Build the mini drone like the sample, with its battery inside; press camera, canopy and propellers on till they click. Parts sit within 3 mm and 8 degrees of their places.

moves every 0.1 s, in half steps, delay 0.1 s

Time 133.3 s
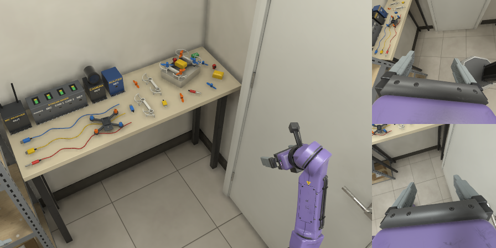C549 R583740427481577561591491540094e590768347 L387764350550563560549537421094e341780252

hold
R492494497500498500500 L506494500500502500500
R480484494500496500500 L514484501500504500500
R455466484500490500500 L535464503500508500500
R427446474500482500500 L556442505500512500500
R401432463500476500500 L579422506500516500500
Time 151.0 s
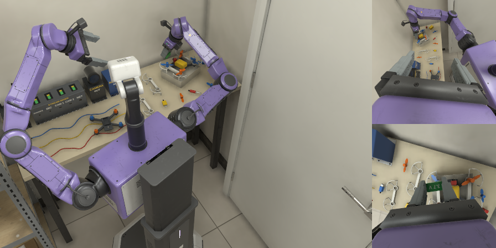C549 R480791617463591521549499587039e554781555 L433704512559563551535536414094e376724425

R403512377499462501500
R403516377499460501500
R404518379499460501500
R403520377499460501500
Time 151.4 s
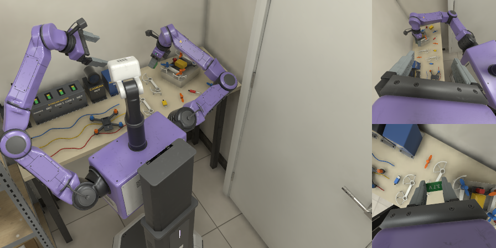C549 R464793598460591513530499595039e553780556 L433704512559563551535536414094e376724425

R403524377499462501500
R404526376497462500500
R406530377497462500500
R407532379497462500500e448470532
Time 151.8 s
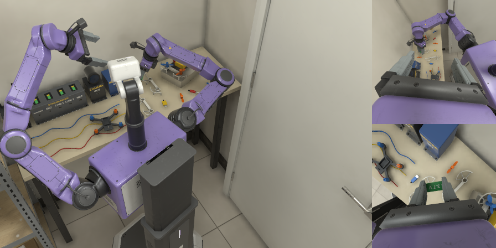C549 R449796580458591505510499599039e548775560 L433704512559563551535536414094e376724425

R406536380499462501500
R407540379499462501500
R409544380499462501500
R410546382499462501500
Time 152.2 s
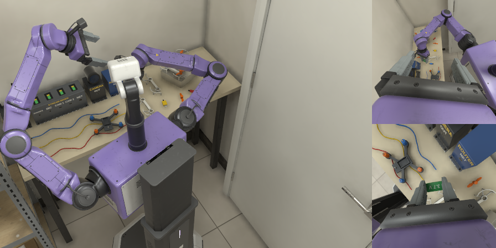C549 R435801562458591496490499599039e538770565 L433704512559563551535536414094e376724425

R415552388499464501500
R421552396499466501500
R433550410499472501500
R445544426497476500500
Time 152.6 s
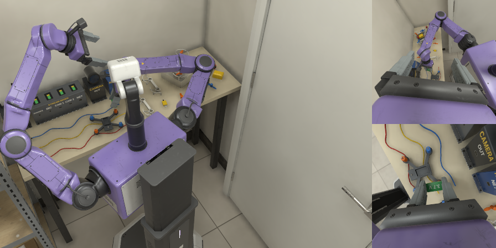C549 R421809545460591489471499596039e523765570 L433704512559563551535536414094e376724425

R460534445497484500500
R473522462497488500500
R485512478499494501500
hold
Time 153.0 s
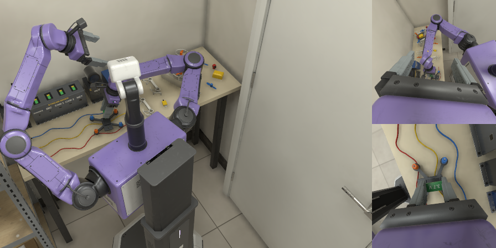C549 R415814536461591484462500593039e515765571 L433704512559563551535536414094e376724425

hold
hold
hold
hold
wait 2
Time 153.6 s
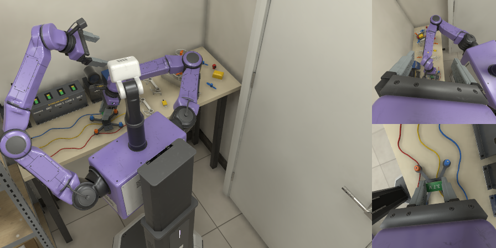C549 R414814535461591484462500592039e515765571 L433704512559563551535536414094e376724425

hold
R500508500
R500516500
R500526497
R500530497
R500526497
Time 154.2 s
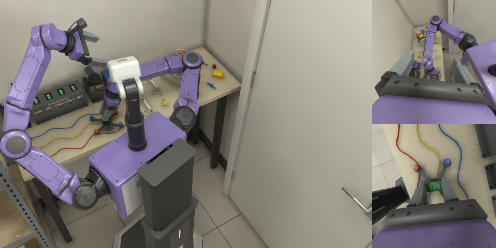C549 R414818535461591484462500592039e515766571 L433704512559563551535536414094e376724425

R500520500
R500514500
R500512500
R500514500
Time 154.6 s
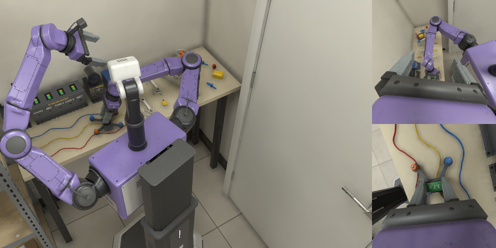C549 R414820535461591484462500592039e515767572 L433704512559563551535536414094e376724425

R500516500
hold
R501508499
hold
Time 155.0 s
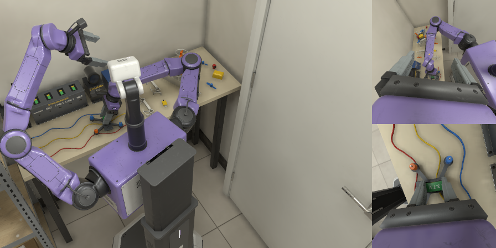C549 R414822535461590484462500592039e515767572 L433704512559563551535537414094e376724425

hold
R501510499
R501514499
R501518499
R500518500
R500520500
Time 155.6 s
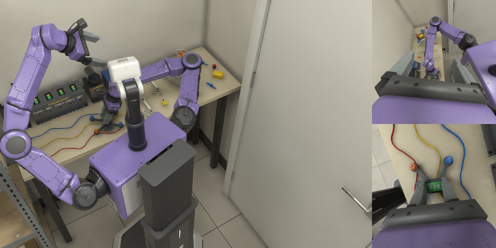C549 R414822535460590484462499592039e515767572 L433704511559563551535537414094e376724425

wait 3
R500524500
R500526500
R500528500
hold
